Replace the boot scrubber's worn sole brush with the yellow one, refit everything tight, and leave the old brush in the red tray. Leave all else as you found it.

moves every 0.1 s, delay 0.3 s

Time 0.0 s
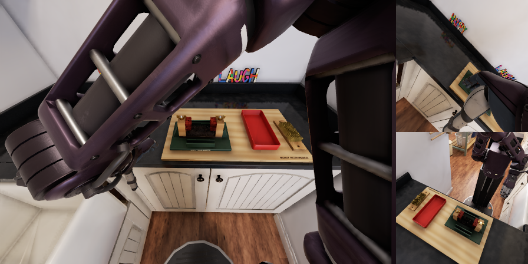C544 R462570292500600500494500600080t513490603i518589604m503590605r489590602l476588586e521490278

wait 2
R499501500e498497501
Re495494502
Re493491503
R500501499e491489504
Re489488504
Re488487504
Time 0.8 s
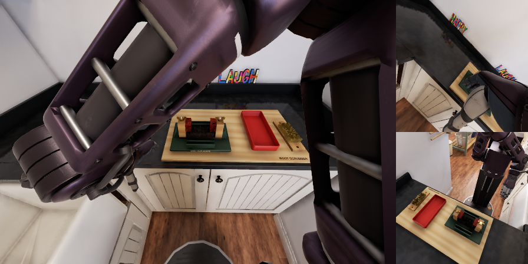C544 R462572292500600500494500600080t513490603i518589604m503590605r489590602l476588586e520492278

Re487487505
Re487487505
Re487488505
Re488489504
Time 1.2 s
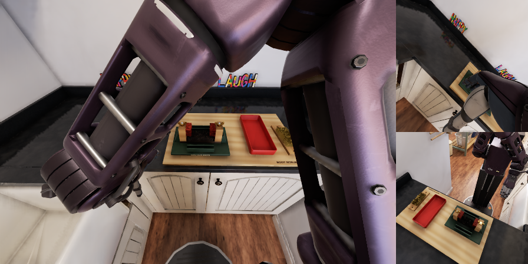C544 R462580292500600500494500600080t513490603i518589604m503590605r489590602l476588586e516494279

R500499500e490491504
R500499500e492492503
Re494495502
hold
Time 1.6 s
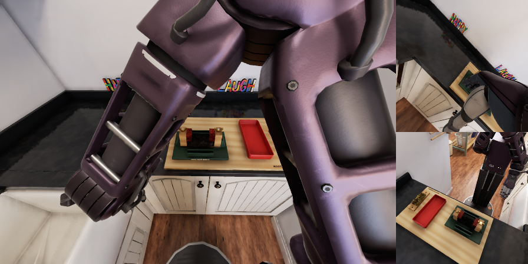C544 R462588292500600500494500600080t513490603i518589604m503590605r489590602l476588586e511498281

hold
hold
hold
hold
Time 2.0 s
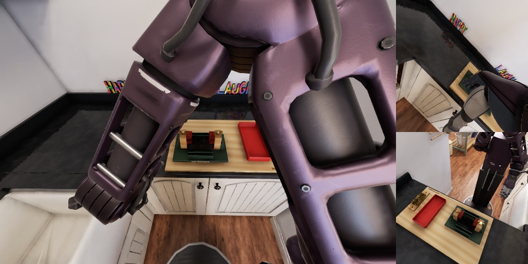C544 R462591292500600500494500600080t513490603i518589604m503590605r489590602l476588586e508499282

R499498499e499498500
R499493499e499493501
R500485500e499485501
R500478500e500478500
R500473500e502474499
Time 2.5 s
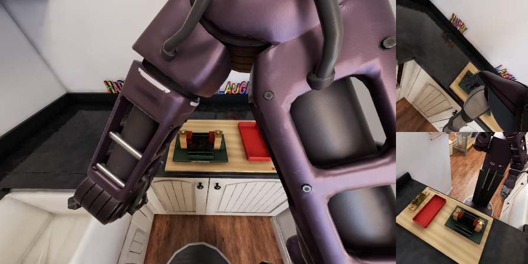C544 R462591292500600500494500600080t513490603i518589604m503590605r489590602l476588586e508499282

R499471499e503474499
R500474499e502476499
R500477500e501477500
R500482500e498480501
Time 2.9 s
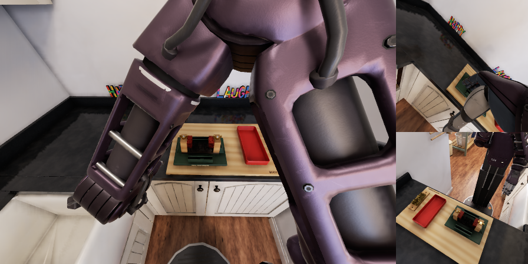C544 R462590292500600500494500600080t513490603i518589604m503590605r489590602l476588586e509500282

R499489500e496486502
hold
hold
hold
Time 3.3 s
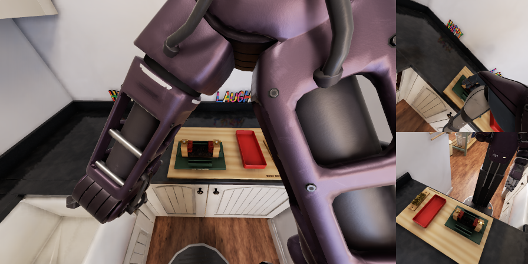C544 R462591292500600500495500600080t513490603i518589604m503590605r489590602l476588586e509499282

hold
hold
hold
Ri499500500m500493500r500498500
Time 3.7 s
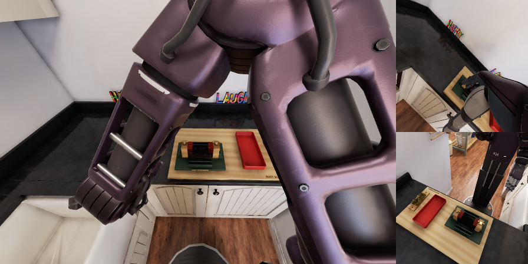C544 R462592292500600500494500600080t513490603i518589604m503590605r489590602l476588586e508499283

Ri497500500m500474495r500479500l501492504
Ri496500500m501456478r501454487l503466504
Ri496500500m502457461r502451465l506448486
Rm501475464r502468455l505457464
Rm501492480r501490470l503480464
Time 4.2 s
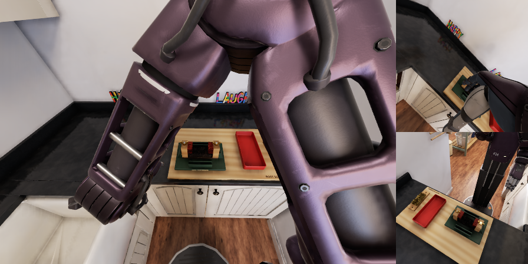C544 R462591292500600500494500600078t513490603i516589604m503571603r489576603l477583589e508499283

Rm500499493r501499487l500497477
Rm500500498r500500496l500500494
R501498502t500506501i500490501l500501497
R504493512t500512501i500484501e516504514
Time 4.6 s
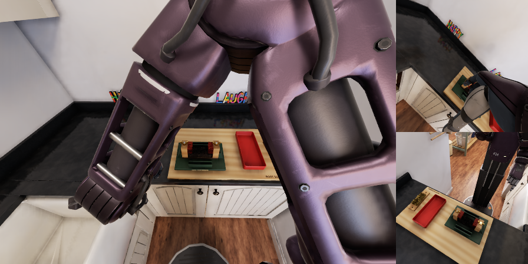C544 R462591292500600500494500600060t513489603i513589604m505537564r491534559l482532556e508499283

R509489525500501500500t500515501i500485501r500500499e531512528
R515491540500502500500t500512500i500487500e542522538
R518496549500502500500t500512500i500494500e542524534
R519502553500503500500t500506500i500495500
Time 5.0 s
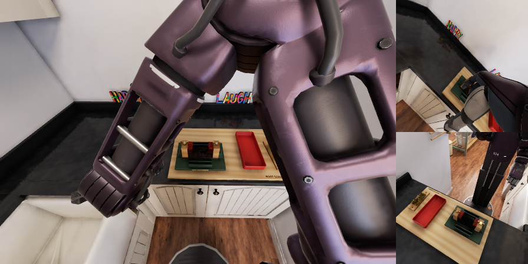C544 R463590295500600500494500600046t513498605i513576605m505537563r492534556l482533551e511500285

R518506553t500505500
R517511551501502500500t500499500i500499500
R517515549501502500500t501510499i501489499m500500499r500500499l500500499
R516522547501502500500t500501500i500499500r500499500e519530518
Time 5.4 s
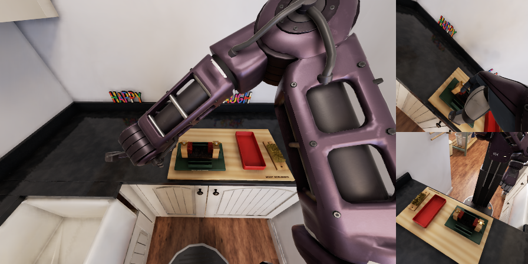C544 R470589314500600499498501600029t513510605i513567605m505537563r492534555l482533551e527508297

R514528543501502500500t500512498i501489498m500500499r500500499l501500499e517537519
R513536538501503500500t499498500i499505500m500500501r500500501l501500500e514544519
R509540529m500500501e508544516
R505538517501502500500e505541513
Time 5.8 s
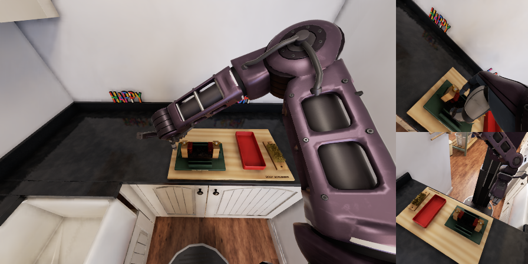C544 R478596334500600499500501600021t513515604i513562605m505537562r492533555l482533550e536517303

R501531506e503535509
R499519500e500522505
R499510499
R499504499
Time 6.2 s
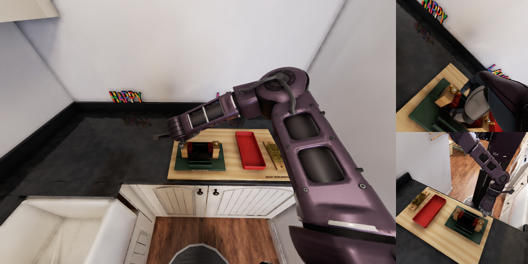C544 R482611344500600500503500600024t512514604i512565605m505537563r492534556l482533550e540534309

hold
hold
hold
hold
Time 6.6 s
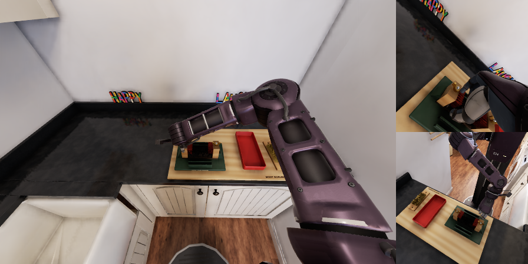C544 R482616345500600500504500600025t512514604i512566605m505537563r492534556l482533550e541540311

hold
hold
R498499498
R498499497
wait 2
R499501499
R498512500
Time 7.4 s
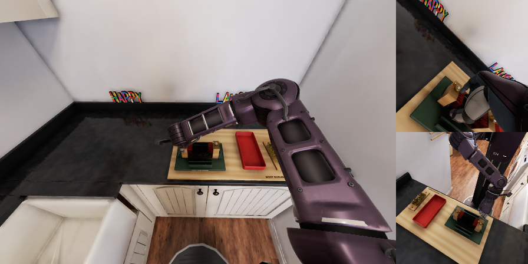C544 R482616344500600500504500600025t512514604i512566605m505537563r492534556l482533550e540540311

R498522501
R503518502
R509507505
R512500507e513506500
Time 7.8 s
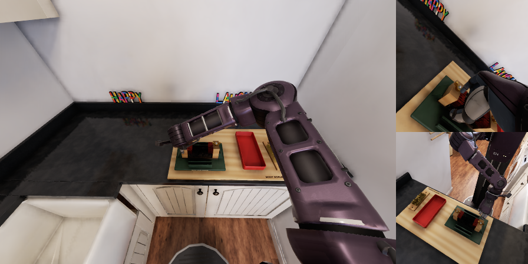C544 R481619345500600500504500600025t512514604i512566605m505537563r492534556l482533550e540541311

R510499510e513509500
R504500513e507508500
R497500516e497507501
R490500514
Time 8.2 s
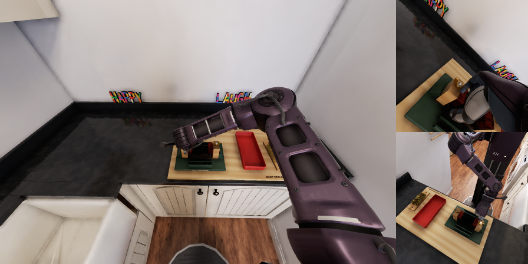C544 R485622347500600500504500600024t512514604i512565605m505537563r492534556l482533550e542545312

R485500510i500504501
R482500502i500505501
R481499496
R483499489500500500500
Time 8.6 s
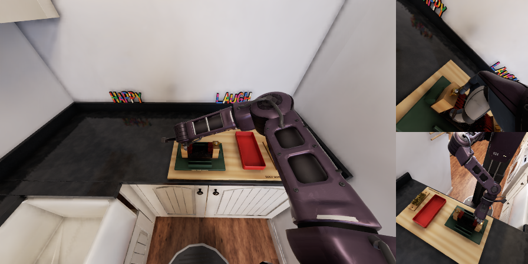C544 R483622353500600500504500600023t512514604i512563605m505537563r492534556l482533550e542548312

R488499484i501500500
R494499481i501497500
R500499481i502495500
R507499483i501493499
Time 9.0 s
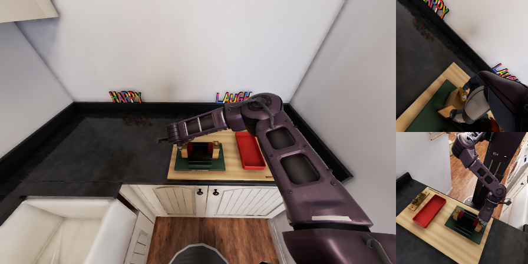C544 R477622351500600500504500600027t512514604i511570606m505537563r492534556l482533550e537549312

R513499487i501492499
R517499494i500492499
R518499501
R515500508
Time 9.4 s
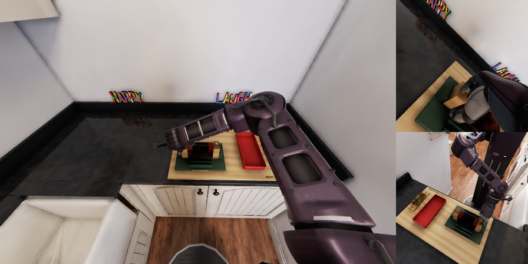C544 R479622345500600500504500600027t512513604i513569605m505537563r492534556l482533550e538548312

R510500512
R504500515
R498500516i498503501
R492500515i498505501
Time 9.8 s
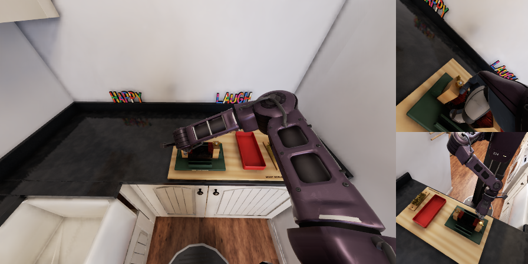C544 R485622346500600500503500600023t512513604i514561604m505537563r492534556l482533550e544547312

R486500512i498507501
R482500505i499508501
R481500499i499508501
R482500492i500507501
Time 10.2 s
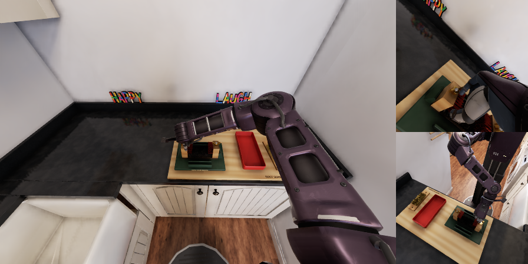C544 R484622353500600500504500600022t512514604i513559605m505537563r492534556l482533550e543548312

R485500486i501503500
R490499481i502499500
R497499480i502496500
R505499482i502493500
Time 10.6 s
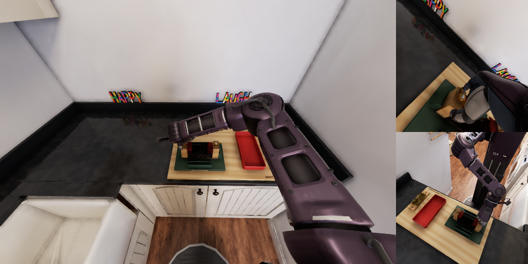C544 R478622352500600500504500600027t512514604i510571606m505537563r492534556l482533550e537549312

R511499485i501491500
R515499491i501490499
R517499498i500491499
R516499505i500494499
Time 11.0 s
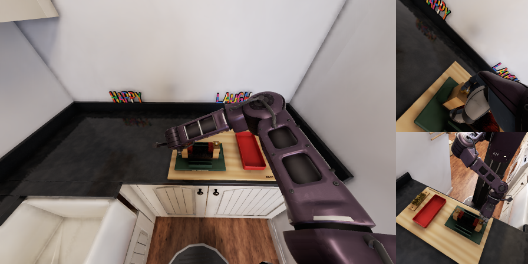C544 R479622345500600500504500600028t512513604i513572606m505537563r492534556l482533550e538548312

R513500510i499497500
R507500508i499500500
hold
R500500500i498504500
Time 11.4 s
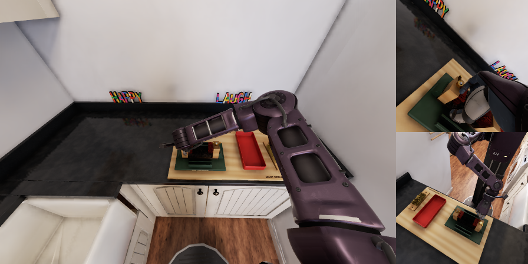C544 R484621346500600500503500600023t512513604i514561605m505537563r492534556l482533550e544547312

Ri498505501
Ri498506501
R499500502i499506501
R498500509i499505500
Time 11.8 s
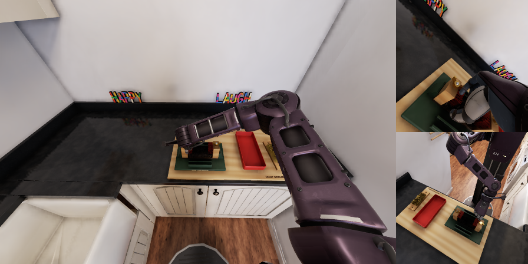C544 R486621347500600500504500600022t512514604i513560605m505537563r492534556l482533550e545547312

R496500513i499505500
R491500514
R486500511i500505500
R482499505i500506500
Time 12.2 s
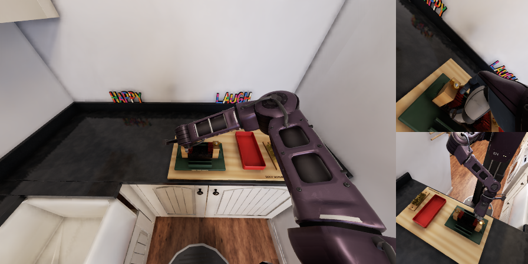C544 R486621350500600500504500600024t512514604i512563605m505537563r492534556l482533550e544547312

R481499498
R483499491i501502500
R487499486
R492499482i502497500e494496500
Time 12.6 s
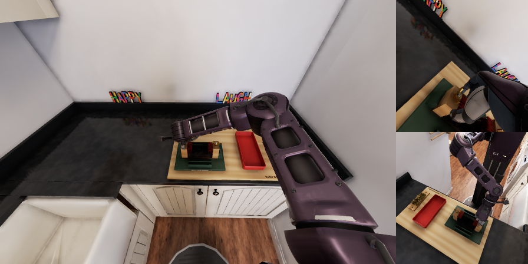C544 R481621353500600500504500600026t512514604i511568605m505537563r492534556l482533550e540548312

R498499481i502495500
R505499482i502492500
R512499485i501491500
R516499491i500490500
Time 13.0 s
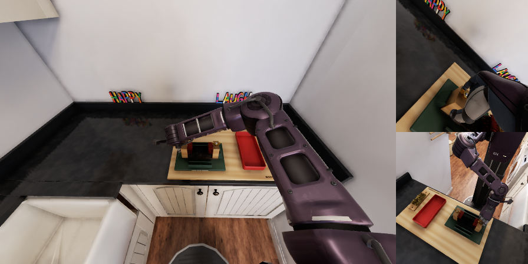C544 R477622348500600500504500600029t512513604i512573605m505537563r492534556l482533550e536548312

R517500499
R516500506
R513500511
R507500515i498501500
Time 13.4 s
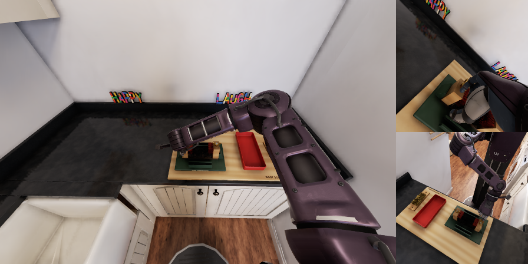C544 R481622344500600500504500600024t512513604i514564605m505537563r492534556l482533550e540547312

R500500516
R493500515i498504500
R487500512i499506500
R483500507i499507500
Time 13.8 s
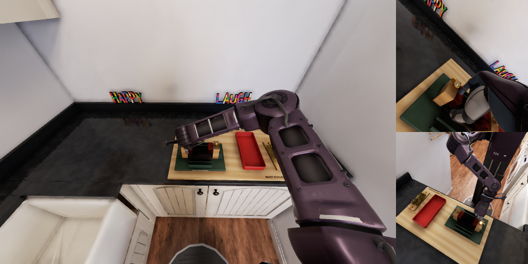C544 R486622349500600500504500600022t512513604i513560605m505537563r492534556l482533550e544547312

R481500501i499508500
R481500494i500506500
R484499487i501503500
R489499482
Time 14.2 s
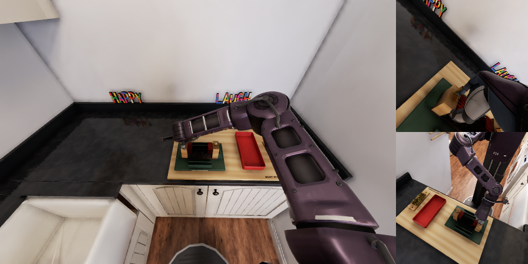C544 R481622353500600500504500600024t512514604i511564605m505537563r492534556l482533550e540548312

R496498480i502497501
R503498481i502494501
R509499484i502491501
R514500489i501489500
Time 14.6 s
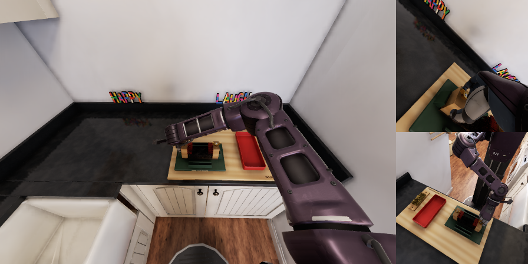C544 R477622349500600500504500600029t512514604i511573605m505537563r492534556l482533550e536548312

R517500496i500490499
R517499504
R514499510
R508500514i499500500
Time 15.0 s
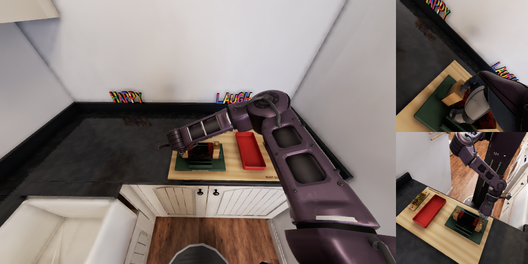C544 R481621344500600500504500600025t512513604i514566606m505537563r492534556l482533550e540547312

R501500516i498502500
R495500516i498504500
R488500512i499504500
R484500507i500503500
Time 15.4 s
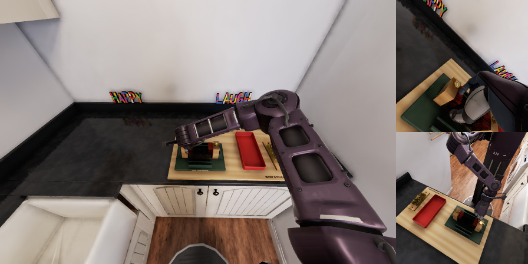C544 R486621349500600500504500600022t512513604i514559605m505537563r492534556l482533550e544547312

R482499500
R483499494
R487499491i500501501
R492499494
